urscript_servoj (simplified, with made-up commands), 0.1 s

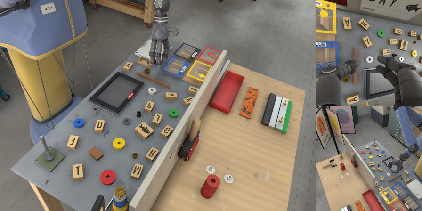R joints 130 -6 -120 105 -67 18 -82, 690 135 173, 28 -24 -93, 6 -96 26, 44, tips 0 -35 176, 15 31 178, -15 31 178. Torso joints 645. Base. Camera 1172 -743 938, -32 60 -73, 82 56 11
servoj([2.2626, -0.1036, -2.0909, 1.8355, -1.1737, 0.3119, -1.4250])
rq_move(182)
set_thumb([0.000, -0.035, 0.176])
set_index([0.015, 0.031, 0.178])
set_middle([-0.015, 0.031, 0.178])
set_torso([0.645])
set_base([0.000, 0.000, 0.0000])

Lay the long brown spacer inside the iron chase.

servoj([2.2013, -0.0644, -2.0792, 1.8367, -1.1287, 0.3298, -1.4409])
rq_move(180)
set_thumb([0.000, -0.033, 0.176])
set_index([0.015, 0.033, 0.178])
set_middle([-0.015, 0.033, 0.178])
set_base([0.000, 0.000, 0.0001])
